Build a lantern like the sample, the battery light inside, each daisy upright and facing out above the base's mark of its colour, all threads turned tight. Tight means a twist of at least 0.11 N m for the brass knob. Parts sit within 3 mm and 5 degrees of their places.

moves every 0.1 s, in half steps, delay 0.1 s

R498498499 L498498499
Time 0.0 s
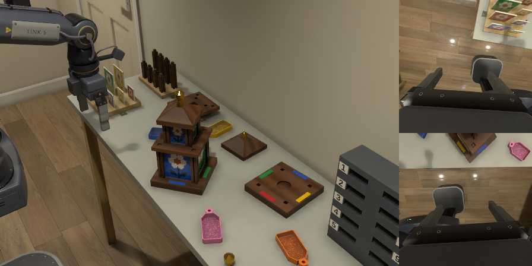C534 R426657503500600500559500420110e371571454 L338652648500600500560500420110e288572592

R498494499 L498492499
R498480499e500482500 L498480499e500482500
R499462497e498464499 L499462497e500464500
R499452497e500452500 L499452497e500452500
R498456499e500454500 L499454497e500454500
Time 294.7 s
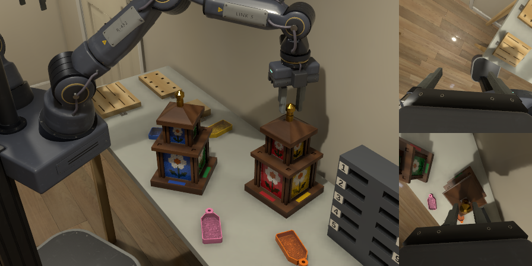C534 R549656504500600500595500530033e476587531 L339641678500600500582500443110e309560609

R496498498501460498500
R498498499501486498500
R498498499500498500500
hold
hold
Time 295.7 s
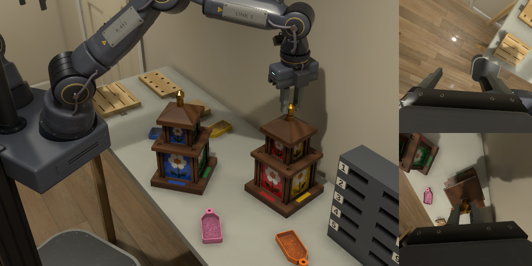C534 R549656504500600500595500531025e476586530 L339641678500600500582500443110e309560609

R498498499500618500500
R497498501500624500500
R496498498500624500500
R498498499500624500500e508516520
R498498499500624500500
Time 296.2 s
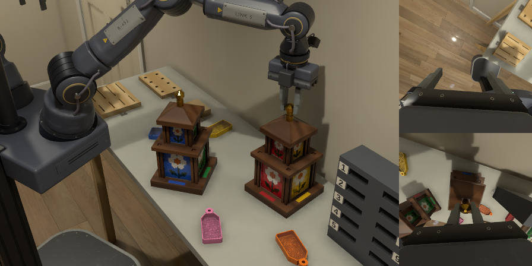C534 R549656504500600500574500432025e477588535 L339641678500600500582500443110e309560609

R497498501500622500500
R498498499500624500500e508518520
R496498498501622498500
R498498499501624498500
R496498498500624500500
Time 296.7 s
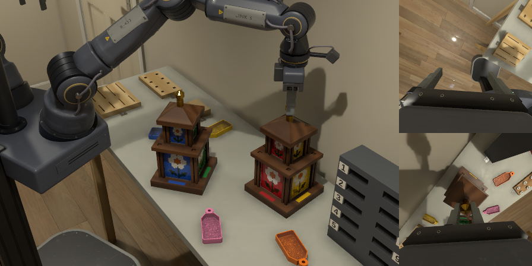C534 R549656504500600500475500403025e479593540 L339641678500600500582500443110e309560609

R498500499500626500500e508520515
R498500499500624500500
R497498501500624500500
R498498499500624500500e504518513
R496500498500626500500
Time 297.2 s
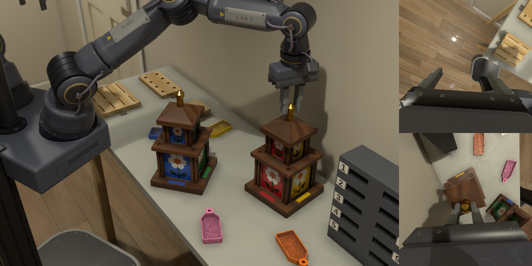C534 R549656504500600500402500478025e481596542 L339641678500600500582500443110e309560609

R498500499501624498500
R496500498500626500500e505518512
R497500501500622500500
R498500499500624500500
R498500499500620500500e504518509
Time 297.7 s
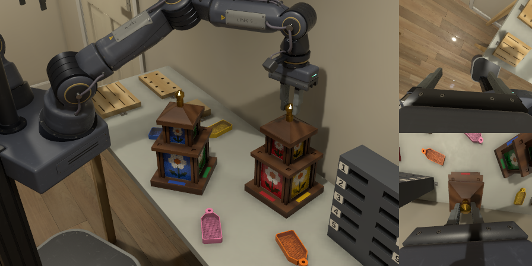C534 R549656504500600500436500576025e482600545 L339641678500600500582500443110e309560609

R498500499500600500500
R498498499500572500500
R498498499500540500500
hold
hold
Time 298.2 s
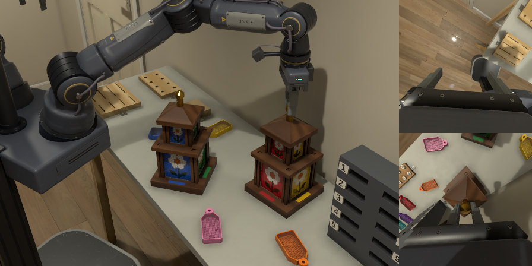C534 R549656504500600500496500600025e483603546 L339641678500600500582500443110e309560609

hold
R496498498500500500510
R496498498500500500508
hold
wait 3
R498500499500488500500
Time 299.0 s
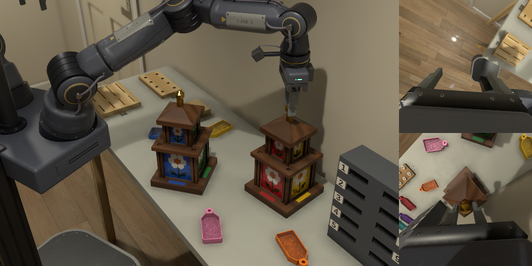C534 R549656504500600500496500600033e483603546 L339641678500600500582500443110e309560609

R498500499500464500500
R498498499500432500500e497496501
R498496499500402500500
R497498501500384500500
R498498499500378500500e491486495
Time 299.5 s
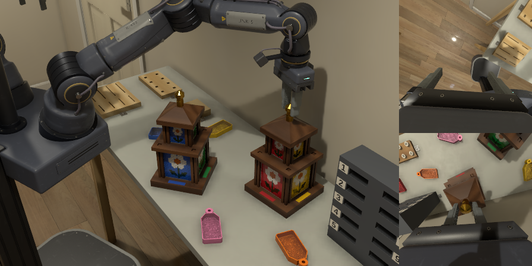C534 R549656504499600500446500584033e482601545 L339641678500600500582500443110e309560609

R496498500500374500500
R498498499500374500500e494488495
R498498499500376500500
R499498497500378500500
R496498498500376500500e494486490
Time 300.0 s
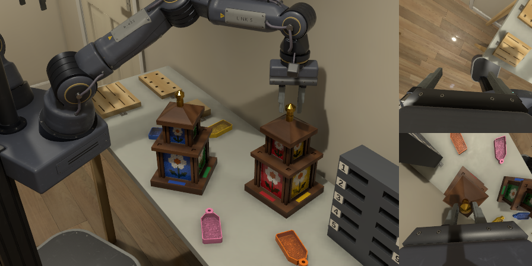C534 R549656504500600499400500501033e481598544 L339641678500600500582500443110e309560609

R496498498500378500500
R497498501500378500500
R498498499500378500500e495486488
R498498499500376500500
R498498499500376500500
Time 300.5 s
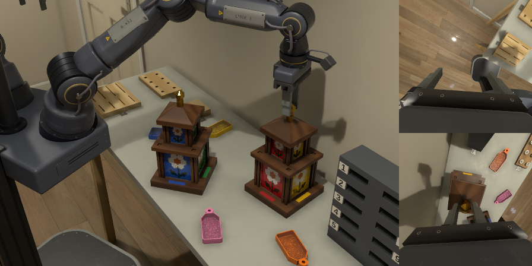C534 R549656504501600500453500412033e479593541 L339641678500600500582500443110e309560609

R498496499500374500500e495486484
R496496498500376500500
R498498499500376500500
R498498499500376500500e495490484
R497498501500376500500
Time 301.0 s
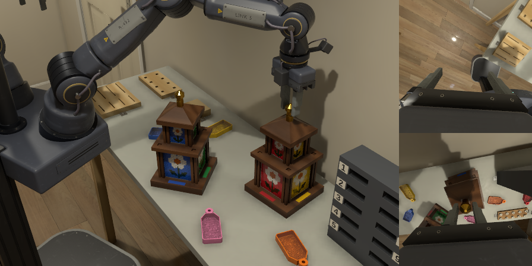C534 R549656504500600500556500417033e478590536 L339641678500600500582500443110e309560609

R496498500500374500500
R496498498500378500500
R496498498498378499500e496492487
R498498499498392499500
R497498501500412500500
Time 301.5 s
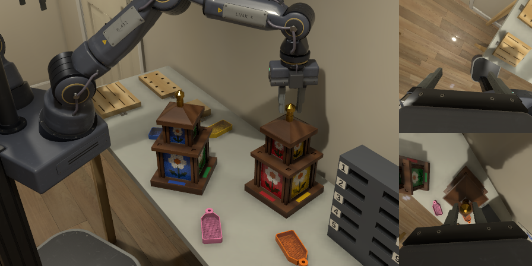C534 R549656504500600500598500522033e476587531 L339641678500600500582500443110e309560609

R498498499500444500485
hold
R498498499500494500500
hold
hold
